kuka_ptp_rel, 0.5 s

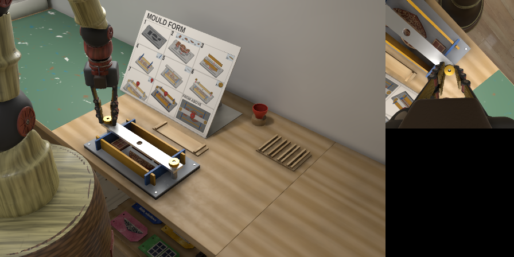R joints -72 9 41 105 0 25 165, 170 427 79, 0 0 -100, -100 6 0, 27. Torso joints 255. Base. Camera 319 -649 834, 8 79 -60, 100 -10 1

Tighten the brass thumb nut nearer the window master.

PTP_REL {A1 -0.08, A2 0.05, A3 -0.03, A4 -0.06, A5 -0.08, A6 0.08, A7 0.94}
GRIP(36.9)
